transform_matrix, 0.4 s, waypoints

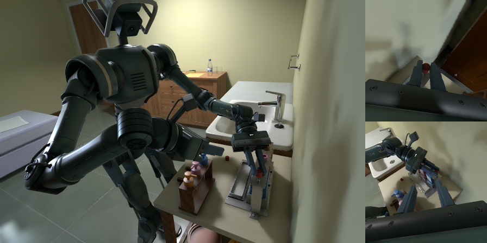R 499 -258 286, 42 73 -53, 87 -50 0, 43. L 605 -151 162, 42 -75 -52, -87 -49 -1, 17. Base. Camera 642 -641 546, -45 79 -42, 88 46 -8
right matrix: 0.263 0.867 0.424 0.499 0.462 -0.499 0.733 -0.258 0.847 0.003 -0.531 0.286; gripper: 0.043
left matrix: 0.247 -0.873 0.421 0.605 -0.454 -0.488 -0.746 -0.151 0.856 -0.007 -0.517 0.162; gripper: 0.017
base: 0.000 0.000 0.000

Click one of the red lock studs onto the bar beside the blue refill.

left matrix: 0.251 -0.869 0.427 0.606 -0.452 -0.495 -0.742 -0.151 0.856 -0.007 -0.517 0.156; gripper: 0.009
